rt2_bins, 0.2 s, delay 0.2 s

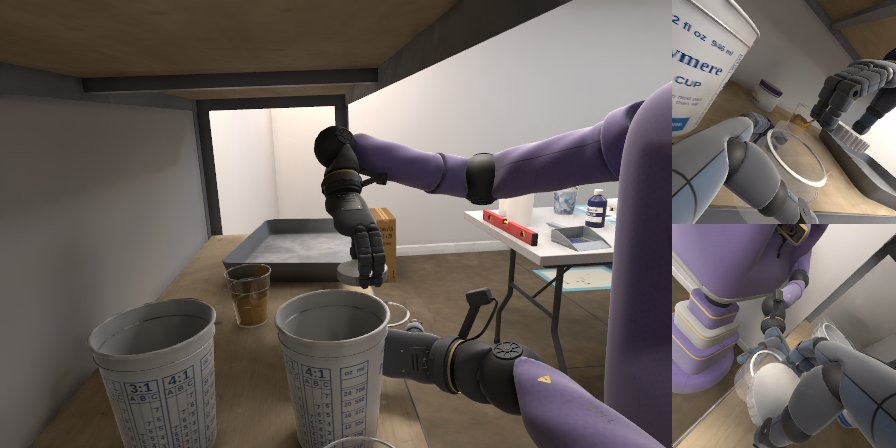R 441 -368 119, 0 -1 -100, -13 99 -1, 69, tips 17 -1 106, 26 84 107, 7 84 107. L 420 -315 42, 7 -97 -24, -100 -7 0, 80, tips 17 8 105, 26 -87 107, 7 -87 107. Camera 509 213 339, -5 -97 -25, -100 6 -4

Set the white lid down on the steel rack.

0 126 117 127 128 129 101 86 128 128 128 128 128 128 128 128 128 128 128 128 128 128 128 53 128 128 128 128 128 128 128 128 128
